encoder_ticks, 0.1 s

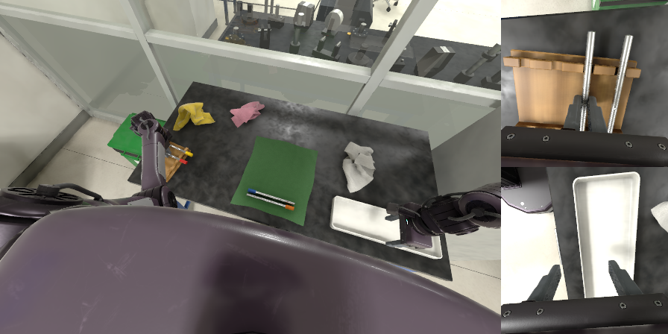R joints -49 110 7 116 -45 -6 36, 329 -388 934, 0 0 -100, 100 -4 0, 71. L joints 18 9 33 64 23 -84 22, 459 501 829, 0 0 -100, 98 -19 0, 9. Torso joints 867. Base. Head 15 62. Camera 117 16 1558, 45 12 -88, 26 -97 0
1495,3297,2123,3372,1540,1982,2456,71,2258,2155,2418,2778,2309,1089,2304,9,867,0,0,2048,2218,2753

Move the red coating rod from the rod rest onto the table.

1495,3297,2123,3372,1540,1982,2456,71,2259,2155,2417,2776,2310,1090,2304,7,867,0,0,2048,2218,2753
